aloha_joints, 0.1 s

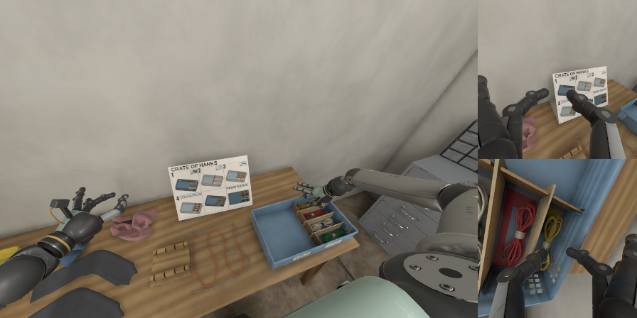R joints 46 78 -80 78 -33 4 64, 505 -572 82, 39 10 -92, 82 41 39, 29, tips 0 -25 145, 23 101 130, 0 22 146, -23 99 133. L joints -11 38 16 132 -41 -18 146, 555 235 399, 85 -48 -21, -49 -87 0, 28, tips 0 24 145, 23 -103 129, 0 -22 147, -23 -102 129. Torso joints 880. Base. Camera 134 -30 817, 72 -25 -64, -33 -94 0
[-0.187, 0.655, 0.273, 2.308, -0.718, -0.308, 2.545, 0.22, 0.000, 0.024, 0.145, 0.023, -0.103, 0.129, 0.000, -0.022, 0.147, -0.023, -0.102, 0.129, 0.805, 1.353, -1.391, 1.365, -0.583, 0.075, 1.114, 0.23, 0.000, -0.025, 0.145, 0.023, 0.101, 0.130, 0.000, 0.022, 0.146, -0.023, 0.099, 0.133, 0.880, 0.000, 0.000, 0.000]

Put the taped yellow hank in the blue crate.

[-0.187, 0.655, 0.274, 2.308, -0.718, -0.308, 2.545, 0.22, 0.000, 0.024, 0.145, 0.023, -0.103, 0.129, 0.000, -0.022, 0.147, -0.023, -0.102, 0.129, 0.827, 1.387, -1.372, 1.407, -0.625, 0.069, 1.123, 0.23, 0.000, -0.023, 0.145, 0.023, 0.102, 0.130, 0.000, 0.022, 0.147, -0.023, 0.102, 0.131, 0.880, 0.000, 0.000, 0.000]
